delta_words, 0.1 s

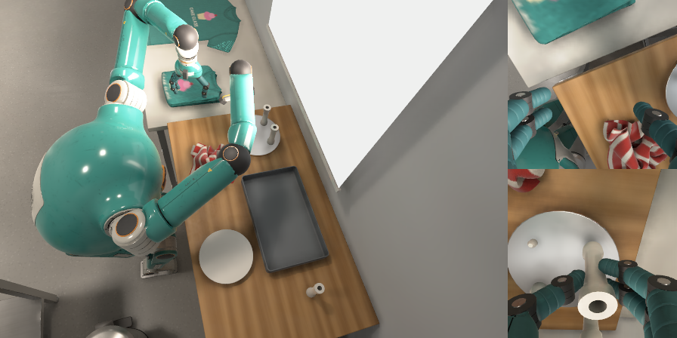R 65 954 760, 11 99 9, -40 -3 92, 12, tips 0 -15 145, 12 14 146, -12 15 146. L -133 890 795, -1 100 0, 98 1 -18, 83, tips 0 51 146, 12 -49 147, -12 -50 147. Base. Camera 1059, 10 87 48, 99 -11 0

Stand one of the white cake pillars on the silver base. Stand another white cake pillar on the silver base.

R down 13 away 2 tipaway 0 close 12t500509496i500493497m500492497 L right 0 open 1t500500500i500500500m500500500
